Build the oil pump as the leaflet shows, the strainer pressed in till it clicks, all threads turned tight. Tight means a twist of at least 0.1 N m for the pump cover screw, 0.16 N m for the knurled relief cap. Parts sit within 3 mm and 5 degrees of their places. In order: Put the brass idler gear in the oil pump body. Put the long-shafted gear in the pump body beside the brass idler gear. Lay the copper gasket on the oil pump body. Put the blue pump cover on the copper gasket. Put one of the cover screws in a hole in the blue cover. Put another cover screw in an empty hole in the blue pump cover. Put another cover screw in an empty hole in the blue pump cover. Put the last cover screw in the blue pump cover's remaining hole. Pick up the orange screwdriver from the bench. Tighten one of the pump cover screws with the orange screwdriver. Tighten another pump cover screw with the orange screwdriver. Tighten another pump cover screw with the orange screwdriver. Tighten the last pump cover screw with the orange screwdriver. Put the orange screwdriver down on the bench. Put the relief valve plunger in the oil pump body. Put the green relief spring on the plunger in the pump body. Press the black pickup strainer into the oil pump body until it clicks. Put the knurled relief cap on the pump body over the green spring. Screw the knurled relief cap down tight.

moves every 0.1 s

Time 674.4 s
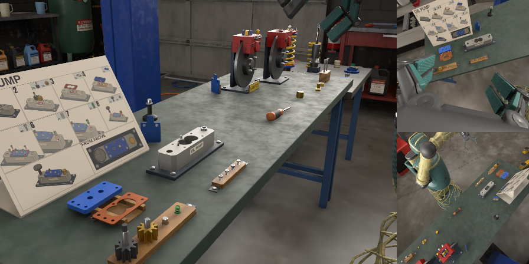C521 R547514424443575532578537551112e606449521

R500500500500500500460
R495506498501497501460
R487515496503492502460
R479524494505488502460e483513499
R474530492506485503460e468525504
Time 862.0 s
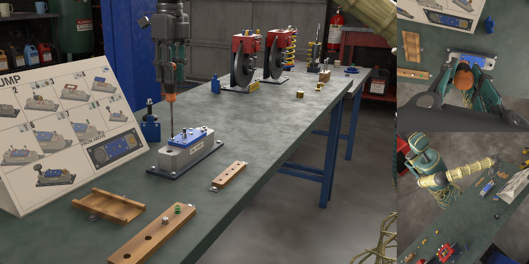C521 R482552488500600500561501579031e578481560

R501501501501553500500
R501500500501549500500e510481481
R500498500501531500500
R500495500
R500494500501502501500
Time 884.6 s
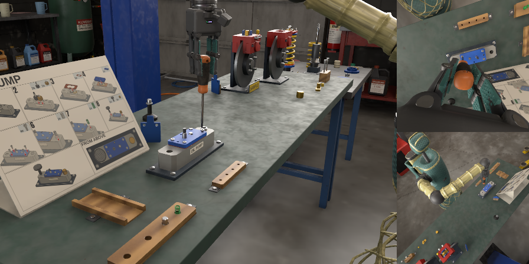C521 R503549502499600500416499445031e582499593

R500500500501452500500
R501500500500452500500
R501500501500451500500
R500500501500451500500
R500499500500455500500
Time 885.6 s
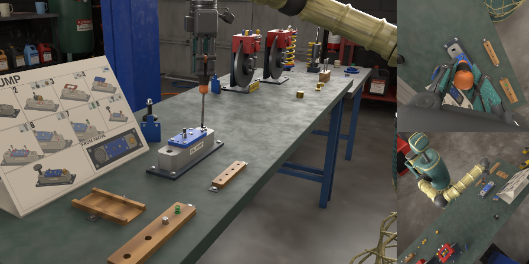C521 R503549502499600500517500401031e578509595

R500501501
R500502502
R500504502
R500505501
R500504500
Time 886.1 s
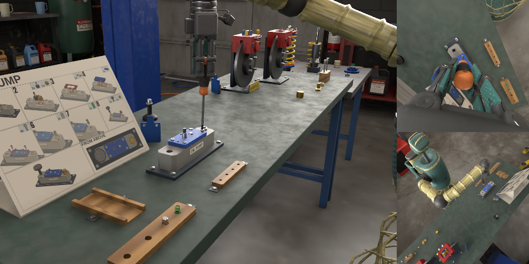C521 R503551503499600500517500401031e578510596

R499503500500503500500
R499504499500522500500
R499504499500542500500
R500504498500551500500
R499504499500554500500
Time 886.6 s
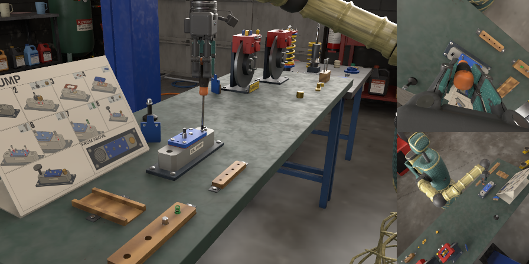C521 R503551503500600500467500406031e580506595

R499504499500554500500
R499503499500554500500
R499503499501554500500
R498503499501554500500
R498503500501554501500
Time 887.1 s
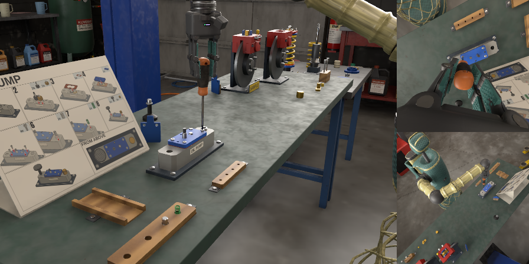C521 R503551502500600500403500476031e583496592

R499503500501554501500
R499503500501554501500
R498503500501554501500
R498503501501554500500
R499503501501554501500
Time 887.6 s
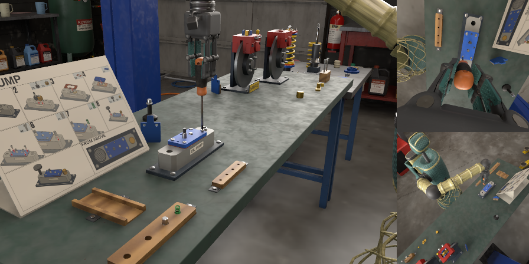C521 R502551502500600500427500568031e587486587

R499503501501554501500
R499503501501553500500
R499502501501553500500
R500502501501554500500
R500502501501554501500
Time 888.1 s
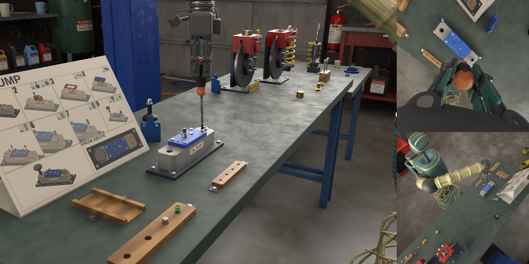C521 R502551503500600499516501599031e592475581

R500502501501554500500
R500502500501554500500
R500502500501553500500
R501501500501553501500
R501500500500550501500
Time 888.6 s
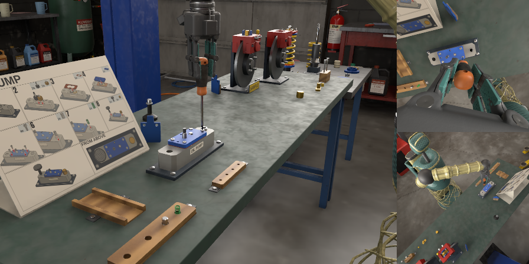C521 R502552503500600500592500540031e598463569

R500498500500531501500
R499495500501511501500
R499495500
R500496500500496501500
R500498499500478500500
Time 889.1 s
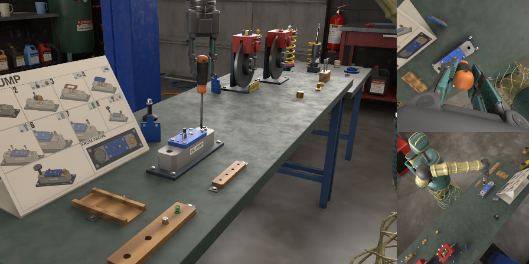C521 R502550503499600501599501515031e600459565

R499500500500459499500
R499501500500449499500
R499500499500447500500
R500499498500447500500
R500500498501447500500
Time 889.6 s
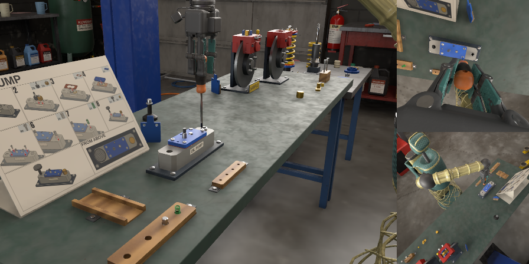C521 R502550503499600500559500581031e594470577

R500501499501447500500
R500501499500447500500
R501500499500447499500
R501500499500447499500
R501500498500447500500
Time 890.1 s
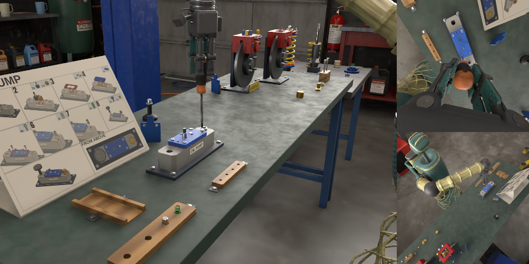C521 R502550503500600501456499590031e588483586

R501501499500447500500
R501501499500447500500
R501500499500447500500
R501500499501447500500
R501500499501447500500
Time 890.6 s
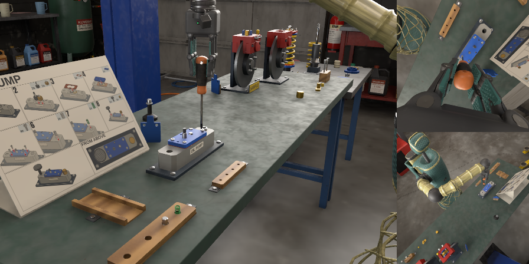C521 R502550503499600500401499512031e584494591

R501500499500447499500
R501500500500447499500
R501501501500447500500
R501500500500446500500
R501500500501446500500
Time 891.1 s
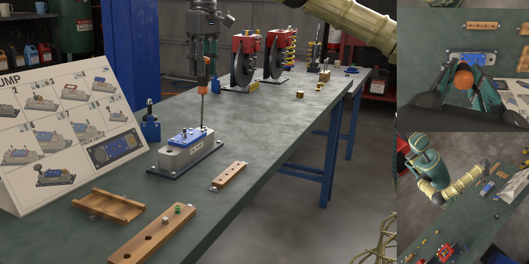C521 R503550503500600500435500424031e580504594

R501500500501447500500
R501500500500447500500
R500500501500451500500
R500500501500469500500
hold
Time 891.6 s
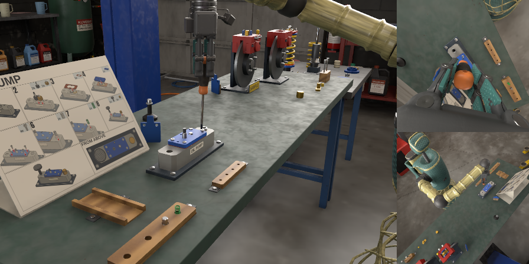C521 R503550503499600500515500401031e578511596

hold
hold
hold
R501500500
R501502500
R500504500
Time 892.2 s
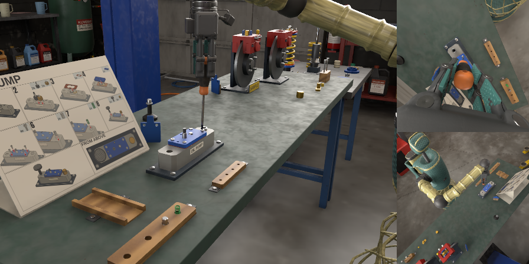C521 R503551503499600500516501401031e578511596

R500504500
R500503500500503500500
R500503500500521500500
R500503499500542500500
R499503499500552500500
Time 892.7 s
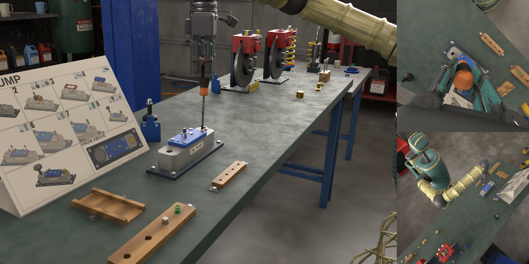C521 R503551503500600500476500403031e579509596

R499503499501554500500
R499503499501554500500
R499503499501554500500
R499503500501554500500
R499503500501553500500
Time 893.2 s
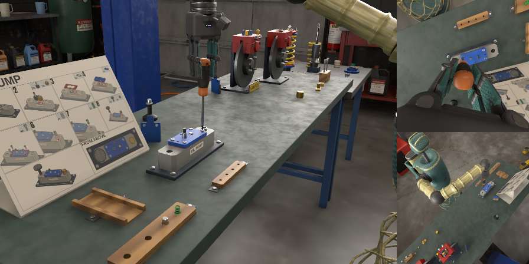C521 R503551503500600500409500457031e582499593

R499503500501554500500
R499502500501554500500
R499502500501554500500
R499502500501554501500e506483492
R499502501501553501500
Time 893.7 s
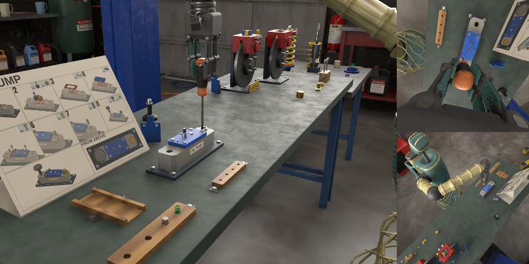C521 R502551502500600500420500561031e585490590

R498502501501553500500
R499502501501554500500
R499502501501554501500
R500502501501553501500
R500502501501553500500
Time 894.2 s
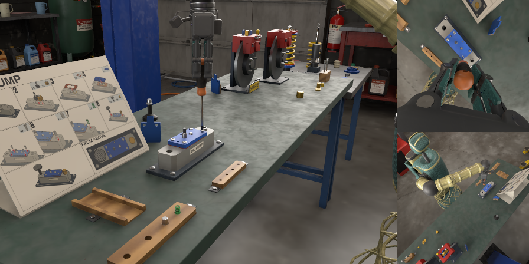C521 R502552503500600499497501600031e590479584

R500501501501553500500
R500501501501553500500
R500501501501553500500e512473475
R500501501501553500500
R500501500502553500500
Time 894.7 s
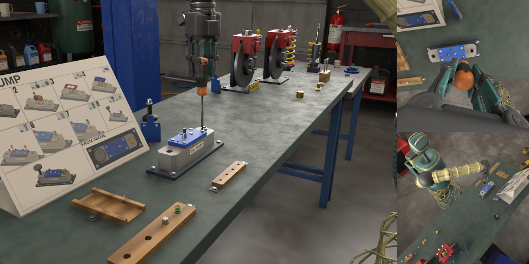C521 R502552504500600499582501557031e596466574

R500500500501549500500
R500498500501531501500
R500495500501512501500
R500494501
R500496500500496500500
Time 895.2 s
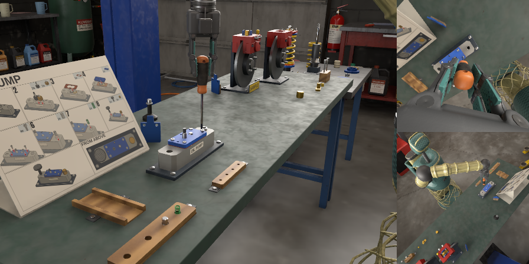C521 R502551504499600500599500513031e600460566

R500498499500478500500
R499500499501458500500
R499501500501449500500
R499501499500447500500
R500500499500447499500
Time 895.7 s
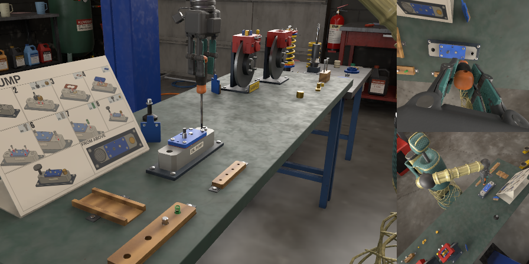C521 R502550503499600501559500581031e595469576

R500500499500447499500
R500500498500447500500
R500500498500447500500
R501500499500447500500
R501501499500447500500
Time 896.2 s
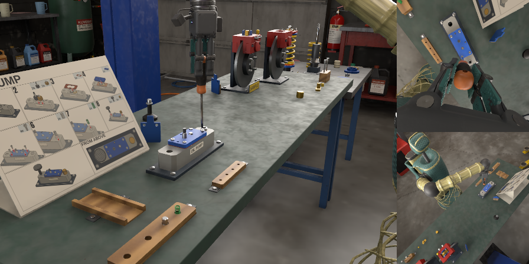C521 R502550503499600500474499597031e589481586

R501501498500447500500
R501500498501447500500
R501500499501447500500
R501500500500447499500
R501500500500447499500
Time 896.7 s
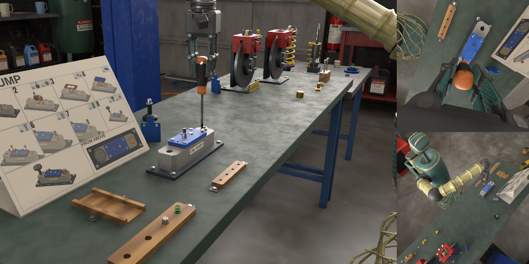C521 R502550503500600500402500522031e584493591

R501501499500447500500
R502501499501447500500
R502500500501447500500
R501499500500447500500
R500500500500447500500
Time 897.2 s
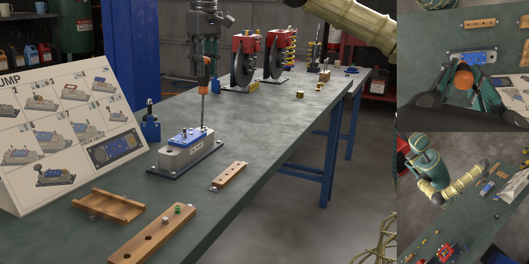C521 R503550503499600501422500438031e581502594

R500500501500447500500
R500500501501447499500
R501500500501447499500
R500500500500450500500
R500500500500468500500
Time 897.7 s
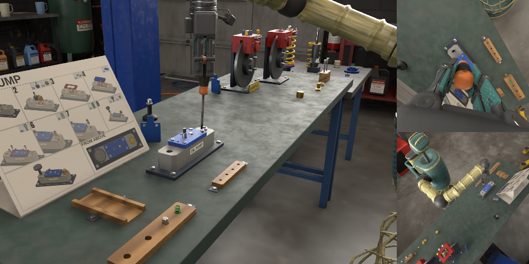C521 R503550503500600501507501400031e578510596

hold
hold
hold
R500499499
hold
R500501499
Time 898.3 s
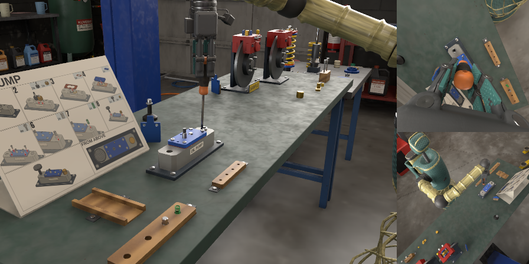C521 R503550503500600501517501401031e578511595

R501504500
R501504500
R500503500499503501500
R500502499500522500500
R499502499500542500500
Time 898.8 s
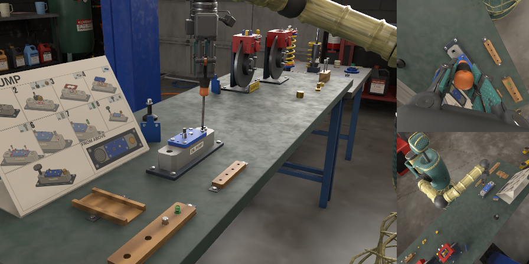C521 R503551503500600500504500400031e578511596

R499502499500552500500
R499502499500553501500
R499502499500553501500
R499502499500554500500e504486496
R499502499500554500500
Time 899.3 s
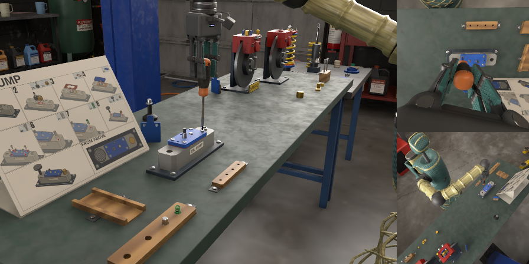C521 R503551503500600500426500433031e581502594

R499502499501554500500
R499502500501553501500
R499502500501553500500
R498502500500554500500
R499502500501554500500
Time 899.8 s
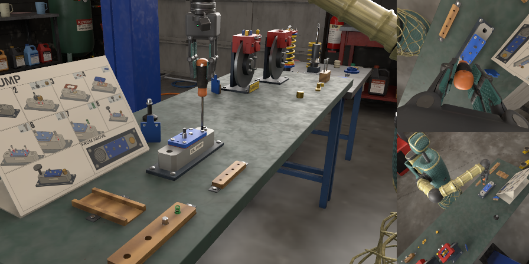C521 R502552502500600500406500535031e584493591

R499502500501553500500
R499502501501553500500
R499502501501553500500
R499501501501553500500
R500501501501553500500
